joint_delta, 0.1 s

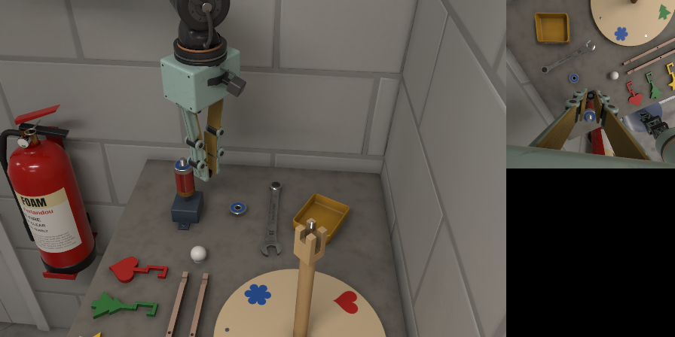R joints -27 38 95 1 48 -120, 749 367 166, -2 0 -100, -55 -83 1, 18. Torso joints 145. Base. Camera 925 -375 756, -9 78 -62, 99 11 0

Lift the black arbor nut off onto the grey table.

R515529494493467490491 B500500500
